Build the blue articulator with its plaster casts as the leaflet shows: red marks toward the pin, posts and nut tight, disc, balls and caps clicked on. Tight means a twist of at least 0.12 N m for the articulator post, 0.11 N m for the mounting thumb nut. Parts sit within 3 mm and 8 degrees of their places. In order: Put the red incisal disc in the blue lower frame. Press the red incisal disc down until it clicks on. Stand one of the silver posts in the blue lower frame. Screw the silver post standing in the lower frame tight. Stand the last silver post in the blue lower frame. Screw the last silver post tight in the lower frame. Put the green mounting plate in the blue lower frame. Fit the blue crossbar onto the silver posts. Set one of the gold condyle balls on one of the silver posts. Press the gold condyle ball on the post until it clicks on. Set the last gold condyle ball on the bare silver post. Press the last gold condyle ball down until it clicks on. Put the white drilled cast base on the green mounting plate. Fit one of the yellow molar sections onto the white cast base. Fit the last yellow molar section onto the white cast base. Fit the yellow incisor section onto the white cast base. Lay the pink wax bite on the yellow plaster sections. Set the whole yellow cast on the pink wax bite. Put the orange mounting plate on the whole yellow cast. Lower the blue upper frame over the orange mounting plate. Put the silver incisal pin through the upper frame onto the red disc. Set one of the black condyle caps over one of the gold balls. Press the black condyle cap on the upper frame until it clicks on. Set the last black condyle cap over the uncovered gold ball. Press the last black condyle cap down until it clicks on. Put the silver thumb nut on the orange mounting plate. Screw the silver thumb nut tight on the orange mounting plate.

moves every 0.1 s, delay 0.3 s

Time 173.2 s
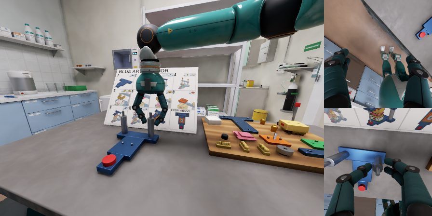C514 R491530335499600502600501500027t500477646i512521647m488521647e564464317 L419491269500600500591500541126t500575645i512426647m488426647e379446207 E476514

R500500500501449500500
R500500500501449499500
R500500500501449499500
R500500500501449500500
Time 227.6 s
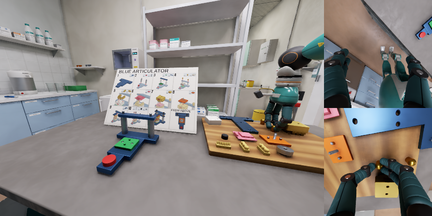C514 R608540345501600500536499593010t500485646i512512648m488513647e628452279 L419491269500600500591500541126t500575645i512426647m488426647e379446207 E476514

Ri500496499m500497499
hold
hold
R500497500
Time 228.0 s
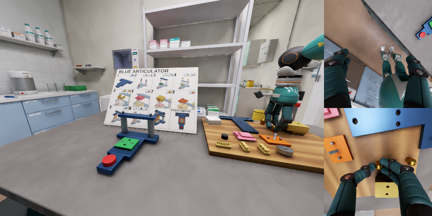C514 R608540345501600500536499593009t500486645i512512647m488513647e628452279 L419491269500600500591500541126t500575645i512426647m488426647e379446207 E476514

R500492500
R496485500
R489481500
R476483500500505500500
R462487499499511500500
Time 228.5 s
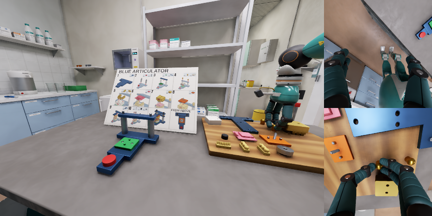C514 R608538345501600500536499593009t500486645i512512647m488513647e628452278 L419491269500600500591500541126t500575645i512426647m488426647e379446207 E476514

R454490499499513500500
R451492499500513500500
R449493499500512501500
R448492499500512501500
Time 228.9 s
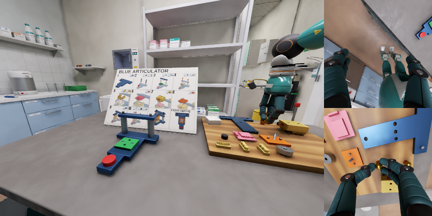C514 R597531344501600500543499590009t500486645i512512647m488513647e627451279 L419491269500600500591500541126t500575645i512426647m488426647e379446207 E476514

R449492499499513500500
R449492499499513500500e477506526
R449493499500513500500
R449492499500513501500
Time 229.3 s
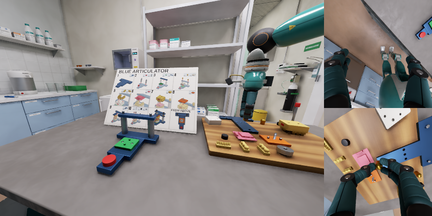C514 R575527344500600501560499580009t500486645i512512647m488513647e622455287 L419491269499600500591500541126t500575645i512426647m488426647e379446207 E476514

R449493499500513501500
R449493499500513500500
R449492499500512500500
R449492500500512500500
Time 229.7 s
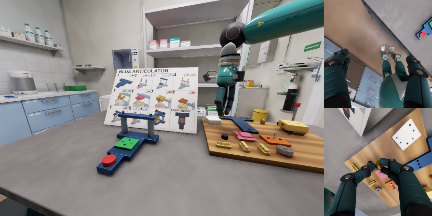C514 R552524344500600500575500567009t500486645i512512647m488513647e611458298 L419491269499600500591500541126t500575645i512426647m488426647e379446207 E476514

R449492499500513500500
R449493499500513500500e456499517
R449493499500513500500
R449492499501513500500
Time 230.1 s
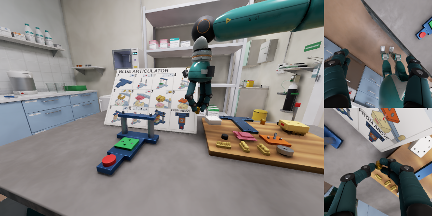C514 R529521343500600500586500551009t500486645i512512647m488513647e596461309 L419491269499600500591500541126t500575645i512426647m488426647e379446207 E476514

R449493499501512500500
R449492499500512501500
R449492500500513501500
R449492500501513500500
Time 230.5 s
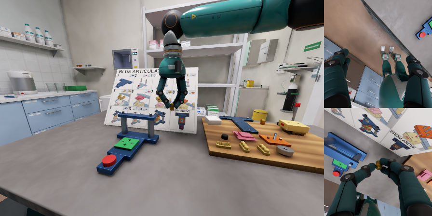C514 R506517343501600500595499533009t500486645i512512647m488513647e576461315 L419491269499600500591500541126t500575645i512426647m488426647e379446207 E476514

R448492499501512500500
R451493499501512500500
R463500500501509500500
R477506500501505501500t500505498i500495498m500496498
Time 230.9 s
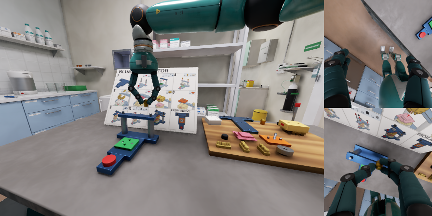C514 R483514342500600500599500514009t500486645i512512647m488513647e553460316 L419491269499600500591501541126t500575645i512426647m488426647e379446207 E476514

R490509500500503501500i500496498
R497508500t500504499
R499506500m500497499
R500503500
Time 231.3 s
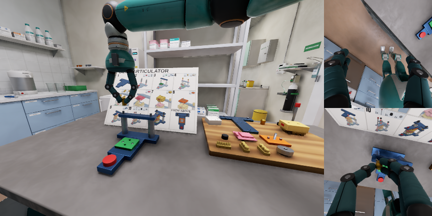C514 R467514342500600501600500500009t500486645i512512647m488513647e535460312 L419491269500600500591500541126t500575645i512426647m488426647e379446207 E476514

hold
hold
R500500500
hold
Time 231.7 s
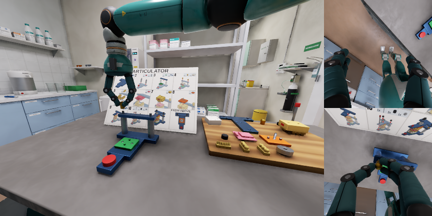C514 R466516342500600500600500499009t500486646i512511647m488512646e534462312 L419491269500600500591500541126t500575645i512426647m488426647e379446207 E476514

hold
R500501499
R501503499500500499500
R501504499
R500504500
R500504500
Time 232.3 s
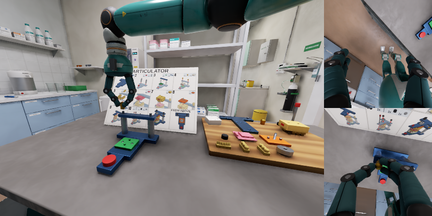C514 R466517342500600501600500499009t500486646i512511647m488512646e535462312 L419491269500600500591500541126t500575645i512426647m488426647e379446207 E476514

R500504500
R500504500
R500505500
R500505500
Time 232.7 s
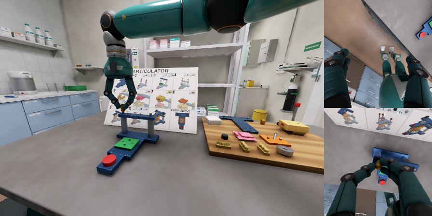C514 R466519341501600500600499499009t500486646i512511647m488512646e534463312 L419491269500600500591500541126t500575645i512426647m488426647e379446207 E476514

R500503500
hold
hold
Rt500503499i500499500m500498500
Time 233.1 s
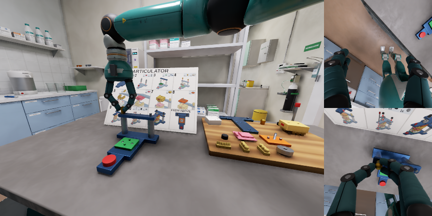C514 R466520341501600501600499499009t500486646i512511647m488512646e534464312 L419491269500600500591500541126t500575645i512426647m488426647e379446207 E476514

Rt500501500i500499500m500499500
Rt500498500i500501500m500502500
R500499500t500497500i500503500m500503500
R500495500t500496500i500504500m500504500
R501491500t500496500i500504500m500504500
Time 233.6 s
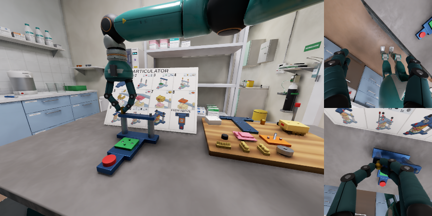C514 R466521341501600501600499499009t500486646i512512647m488513647e534464312 L419491269500600500591500541126t500575645i512426647m488426647e379446207 E476514

R505488500t500498500i500504500
R508488500
R510493499
R511498499
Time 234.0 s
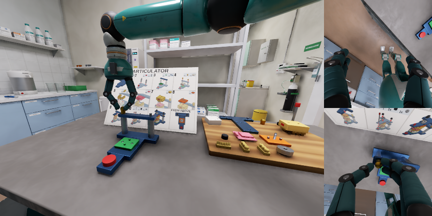C514 R466519341501600501600499499017t500482646i512515647m488516647e535463312 L419491269500600500591500541126t500575645i512426647m488426647e379446207 E476514

R508502500
R504504500
R501505500
R500506500
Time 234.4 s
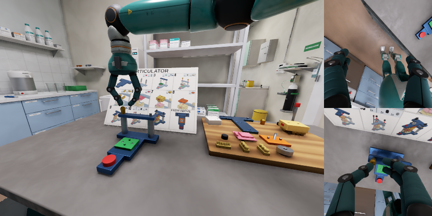C514 R470515341501600501600499499020t500481646i512518647m488518647e539461313 L419491269500600500591500541126t500575645i512426647m488426647e379446207 E476514

R501508500
R501509500t500499500
R502510500
R502511500499500499500t500498501
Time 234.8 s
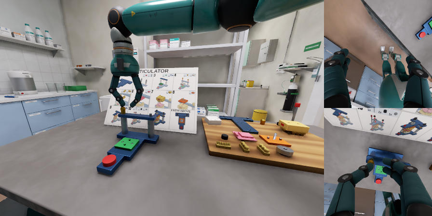C514 R471516341500600501600500499019t500482645i512518647m488518647e541461314 L419491269500600500591500541126t500575645i512426647m488426647e379446207 E476514

Rt500497502
hold
hold
R505500500t500493503i500503500m500503500
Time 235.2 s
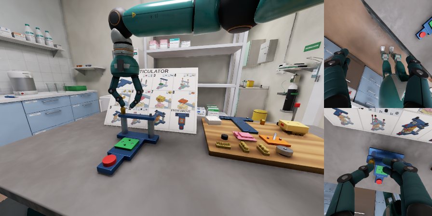C514 R471517342499600501600501499018t500483644i512518647m488518647e541462314 L419492269500600500591500541126t500575645i512426647m488426647e379446207 E476514

R511492501t500492503
R527489504
R544488506500501499500t500499500
R553494507t500502499
